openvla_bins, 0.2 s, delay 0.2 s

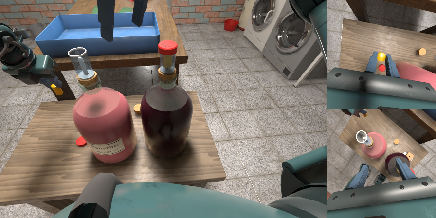R -74 -155 298, -30 50 82, 53 -62 57, 72. L -367 -84 538, -1 34 94, 100 -3 3, 22. Base. Camera 1165, 0 -67 -74

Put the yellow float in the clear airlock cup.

161 132 129 127 122 121 168 132 105 100 128 130 130 45 128 128 128
